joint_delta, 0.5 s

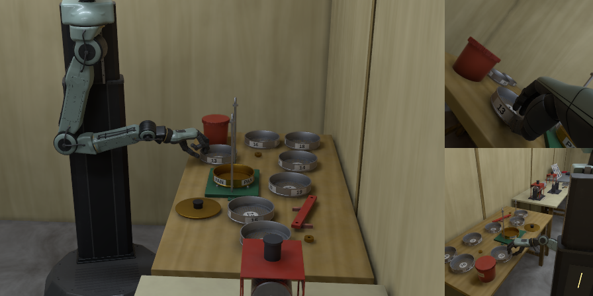R joints -77 -23 128 27 -39 -28, 92 435 42, -4 55 -84, -7 83 55, 20, tips 19 37 148, 31 75 150, 8 76 150, -13 48 79. Torso joints 588. Base. Camera 2535 28 985, -92 19 -35, 20 98 0

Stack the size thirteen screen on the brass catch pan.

R499499486505509493499t500501500i500499500m500498500r500500500 B500500500
